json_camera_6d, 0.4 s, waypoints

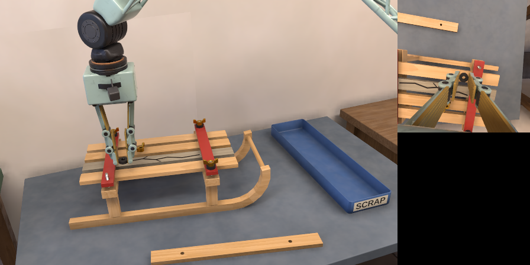R -205 57 1086, 5 89 46, -99 9 -8, 25. Base. Camera 764, -5 -88 -47
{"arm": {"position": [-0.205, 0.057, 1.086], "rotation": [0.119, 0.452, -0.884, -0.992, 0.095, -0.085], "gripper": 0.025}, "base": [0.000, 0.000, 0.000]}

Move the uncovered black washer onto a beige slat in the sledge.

{"arm": {"position": [-0.189, 0.085, 1.115], "rotation": [0.090, 0.460, -0.884, -0.995, 0.086, -0.056], "gripper": 0.000}, "base": [0.000, 0.000, 0.000]}
